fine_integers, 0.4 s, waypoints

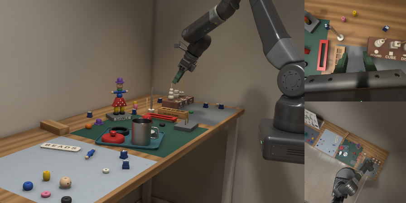R 551 -383 158, 48 -6 -88, -12 -99 0, 37. Base. Camera 310 1356 458, 19 -95 -23, -98 -21 4
55128,-38297,15762,30115,-1782,7672,3731,0,0,0

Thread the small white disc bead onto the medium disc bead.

56596,-22792,15754,30640,1609,7899,3731,0,1,0
